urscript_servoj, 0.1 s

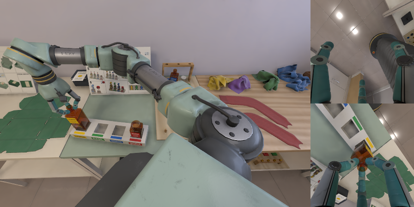R joints 89 20 -79 76 -138 124 136, 580 -106 183, 0 0 -100, 56 83 0, 19, tips 0 -18 146, 16 8 145, -15 7 146. L joints 127 86 -100 124 -128 143 -74, 304 430 276, 0 0 -100, 50 -87 0, 142, tips 0 82 147, 71 -41 147, -71 -41 147. Torso joints 356. Base. Head -52 47. Camera 75 -61 590, 41 -54 -74, -79 -61 0
servoj([1.5449, 0.3504, -1.3783, 1.3192, -2.4022, 2.1670, 2.3691]) # right
rq_move(222) # right
set_thumb([0.000, -0.018, 0.146]) # right
set_index([0.016, 0.008, 0.145]) # right
set_middle([-0.015, 0.007, 0.146]) # right
servoj([2.2190, 1.4978, -1.7511, 2.1727, -2.2306, 2.4887, -1.2951]) # left
rq_move(0) # left
set_thumb([0.000, 0.082, 0.147]) # left
set_index([0.071, -0.041, 0.147]) # left
set_middle([-0.071, -0.041, 0.147]) # left
set_torso([0.356])
set_base([0.000, 0.000, 0.0000])
set_head([-0.9089, 0.8264])

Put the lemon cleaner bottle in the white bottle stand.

servoj([1.5304, 0.3510, -1.3771, 1.3234, -2.4102, 2.1588, 2.3854]) # right
rq_move(248) # right
set_thumb([0.001, -0.002, 0.138]) # right
set_index([-0.003, -0.002, 0.135]) # right
set_middle([0.002, -0.004, 0.136]) # right
set_base([0.000, 0.000, 0.0001])
set_head([-0.9067, 0.8261])
